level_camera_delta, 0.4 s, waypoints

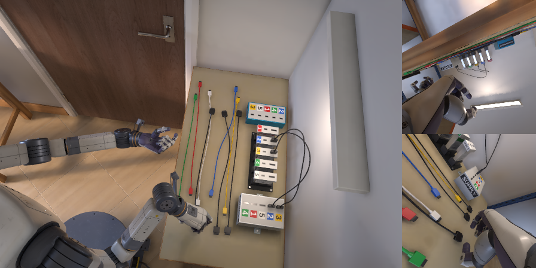R 24 1152 147, -3 95 -31, 100 0 -10, 22, tips 17 21 106, 17 73 107, 6 44 74, -10 40 66, -22 39 60. L -69 1064 472, 61 -79 9, -74 -52 43, 10, tips 15 -29 124, 15 -65 125, 7 -44 74, -10 -40 66, -22 -39 60. Base. Camera 2000, 4 91 40, 100 -4 0

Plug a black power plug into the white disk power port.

R495516498501505500501t500500500i500500500m500500500r500500500l500500500 L500500500t500500500i500500500m500500500r500501499l500500500 B500500500
